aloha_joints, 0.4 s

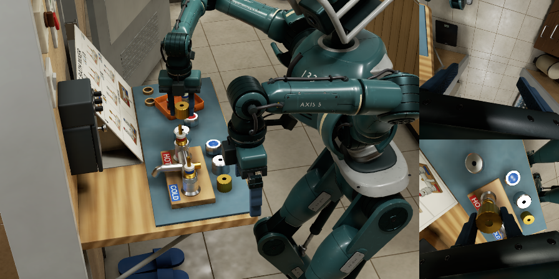R joints 109 41 -100 111 104 -88 -6, 414 -148 180, 0 -1 -100, -96 26 0, 42. L joints -2 135 7 81 134 -99 -1, 372 467 395, 0 0 -100, 0 100 0, 110. Torso joints 347. Base. Camera 601 1456 1263, -13 -80 -59, -98 19 -4
[-0.035, 2.354, 0.127, 1.422, 2.342, -1.730, -0.017, 1.00, 1.896, 0.720, -1.746, 1.939, 1.809, -1.528, -0.113, 0.38, 0.347, 0.000, 0.000, 0.000]

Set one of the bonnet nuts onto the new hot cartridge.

[-0.034, 2.353, 0.127, 1.422, 2.343, -1.730, -0.017, 1.00, 1.860, 0.673, -1.742, 1.898, 1.781, -1.506, -0.210, 0.29, 0.347, 0.000, 0.000, 0.000]
